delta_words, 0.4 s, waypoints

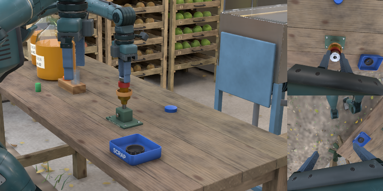R -158 295 1089, 1 100 0, 9 0 100, 110. L -60 460 1570, 0 100 0, 44 -1 -90, 30. Base. Camera 622, 0 32 95, 100 -1 0

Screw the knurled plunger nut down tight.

R right 0 tipaway 0 L left 1 down 1 ccw 1 open 17 B500500500
